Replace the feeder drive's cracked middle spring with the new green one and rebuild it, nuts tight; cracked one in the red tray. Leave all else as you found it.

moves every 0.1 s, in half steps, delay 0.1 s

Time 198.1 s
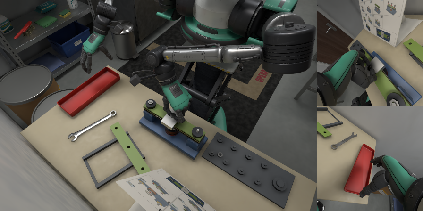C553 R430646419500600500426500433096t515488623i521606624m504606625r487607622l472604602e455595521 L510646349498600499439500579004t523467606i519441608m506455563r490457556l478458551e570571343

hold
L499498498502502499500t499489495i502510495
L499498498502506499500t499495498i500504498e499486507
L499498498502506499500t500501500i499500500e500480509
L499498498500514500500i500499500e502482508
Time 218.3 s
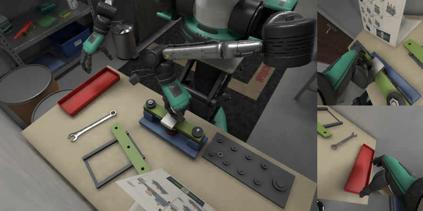C553 R430646419500600500426500433096t515488623i521606624m504606625r487607622l472604602e455595521 L510645349499600499439500579004t517467606i518441609m507456563r490458556l478458551e569568344

L500498500502506499500t500502500r500501500
L500498500502514499500t500502500i500499500
L501500497500550500500t500503500i500498499
L501500497500590500500t499506501i499493499m500500502r500500501l500501501e558480488
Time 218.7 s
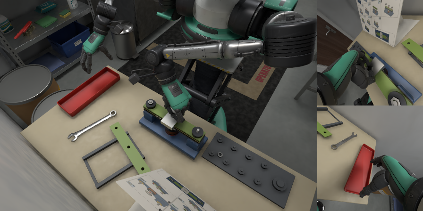C553 R430646419500600500426500433096t515488623i521606624m504606625r487607622l472604602e455595521 L509645349499600500447500585007t517469607i518439609m507456563r490458556l478458551e572568343

L501498497500610500500t499507500i499492499m500501506r500502503
L502498499502614499500t500504499i499494499m500502507r500501506l501502505e599490480
L501500497502616499500t501500499i500498500m500501507l501501504
L499500498501616502500t500499500m500500505r500500503e616520483
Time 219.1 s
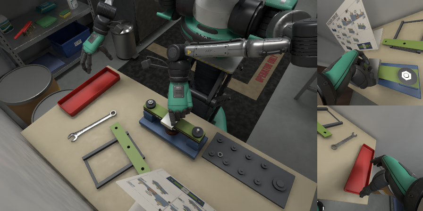C553 R430646419500600500426500433096t515488623i521606624m504606625r487607622l472604602e455595521 L509645348500600501522499598017t517476606i517431608m507457569r490460560l478460554e591566340

L499500498501616502500t500499500m500499504r500500502l501501503
L499498498501614502500r500500502e598534496
L499498498503602501500r500500502l500501503
L499500498503588501500r500500502
